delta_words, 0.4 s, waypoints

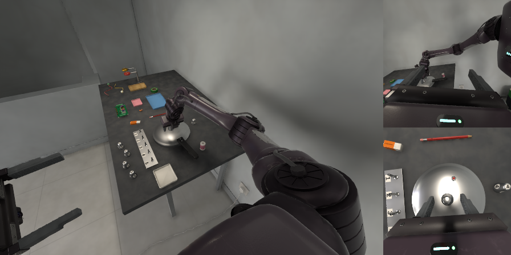R -117 565 616, -20 91 37, 89 0 46, 65. L -240 266 129, 78 7 62, 58 29 -76, 110. Camera 620, 0 68 73, 100 0 0

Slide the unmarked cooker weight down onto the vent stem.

R right 11 up 56 near 19 L right 0 tipaway 0
